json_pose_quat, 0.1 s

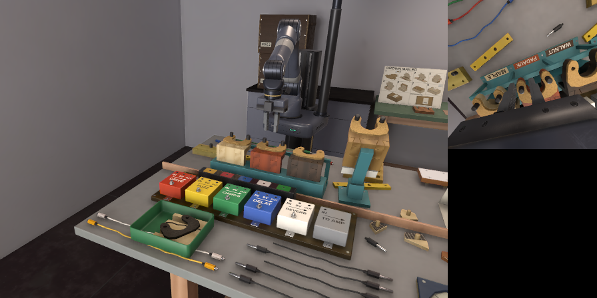R 589 162 194, -1 2 -100, -7 100 2, 28. Base. Camera 1635 667 578, -76 -53 -38, -58 82 1
{"arm": {"position": [0.589, 0.162, 0.194], "rotation": [0.004, 0.033, -0.999, -0.010], "gripper": 0.028}, "base": [0.000, 0.000, 0.000]}

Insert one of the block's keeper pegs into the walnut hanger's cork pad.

{"arm": {"position": [0.585, 0.111, 0.183], "rotation": [0.004, 0.042, -0.999, -0.007]}}
